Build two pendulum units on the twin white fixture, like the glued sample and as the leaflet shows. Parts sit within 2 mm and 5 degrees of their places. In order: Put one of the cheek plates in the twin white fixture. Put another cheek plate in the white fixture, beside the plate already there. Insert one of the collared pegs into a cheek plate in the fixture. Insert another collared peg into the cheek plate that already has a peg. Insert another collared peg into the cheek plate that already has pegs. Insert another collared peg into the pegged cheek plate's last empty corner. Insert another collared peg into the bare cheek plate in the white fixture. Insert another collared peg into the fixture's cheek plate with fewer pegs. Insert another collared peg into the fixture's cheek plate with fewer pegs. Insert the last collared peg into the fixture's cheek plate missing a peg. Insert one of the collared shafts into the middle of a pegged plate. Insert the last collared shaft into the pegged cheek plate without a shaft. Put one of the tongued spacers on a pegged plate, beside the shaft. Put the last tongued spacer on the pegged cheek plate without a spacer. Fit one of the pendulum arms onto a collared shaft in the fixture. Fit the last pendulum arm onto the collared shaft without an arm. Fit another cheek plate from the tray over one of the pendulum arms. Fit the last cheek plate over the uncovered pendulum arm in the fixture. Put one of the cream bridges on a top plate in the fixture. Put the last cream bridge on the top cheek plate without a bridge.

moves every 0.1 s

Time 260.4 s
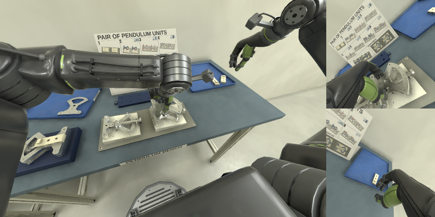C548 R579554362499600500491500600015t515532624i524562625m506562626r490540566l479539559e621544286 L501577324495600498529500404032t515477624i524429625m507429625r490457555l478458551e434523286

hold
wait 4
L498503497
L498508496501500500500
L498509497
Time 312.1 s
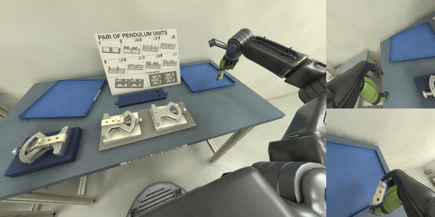C548 R580580390497600500551501586053t515500625i515592626m507545563r490542556l478542551e609542304 L355555281500600500557500418049t515486624i524421626m506421625r490460566l478461559e371545195

R455496463498513503500e494492505
R454496463498513503500e491491508
R454497462498512502500
R454497463498512502500
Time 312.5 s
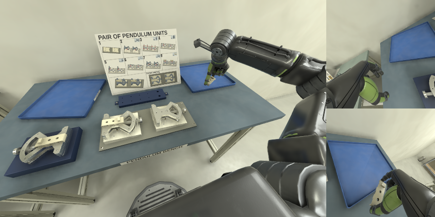C548 R560579374494600500566504575053t515500625i515592626m507545563r490542556l478542551e606538307 L355555281500600500557500418049t515486624i524421626m506421625r490460566l478461559e371545195

R455497462497513503500
R455497462497513503500e475487518
R454497463497512502500e471475516
R454496463497512502500e465464513
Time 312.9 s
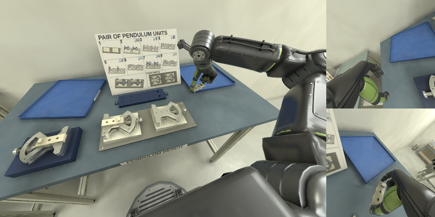C548 R541578358490600499578508561053t515500625i515592626m507545563r490542556l478542551e596532313 L355555281500600500557500418049t515486624i524421626m506421625r490460566l478461559e371545195

R454496462497512502500e461458509
R455496462497512502500e456454504
R456496462497513502500e452456501
R456496463497513502500e451461498
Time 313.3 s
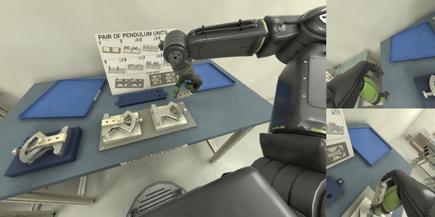C548 R522576342488599499588512546053t515500625i515592626m507545563r490542556l478542551e578513316 L355555281500600500557500418049t515486624i524421626m506421625r490460566l478461559e371545195

R457497464497512503500e452470497
R461500467497511503500e455475494
R468505473497509502500e462484496
R477508482498506502500e473495500
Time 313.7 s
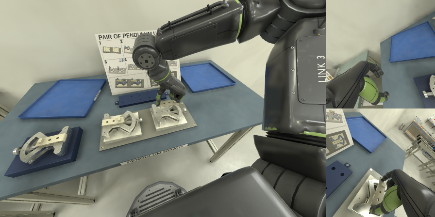C548 R505576328485599498594515531053t515500625i515592626m507545563r490542556l478542551e559503314 L355555281500600500557500418049t515486624i524421626m506421625r490460566l478461559e371545195

R488510491498503501500e485502503
R496508496
hold
R500501499500500501500
